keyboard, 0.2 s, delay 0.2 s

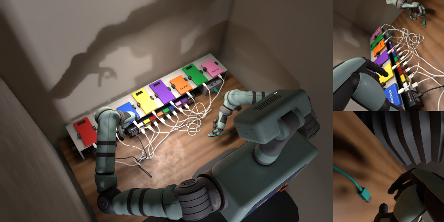R 267 1220 676, -47 88 7, -14 0 -99, 12, tips 14 22 91, 14 57 91, 6 37 62. L -134 1032 588, -7 100 5, -66 0 -76, 51, tips 13 4 104, 13 -82 105, 5 -37 62. Base. Camera 2074, 2 84 54, 100 -2 0

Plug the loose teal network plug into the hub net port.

R> d1 f17 s2
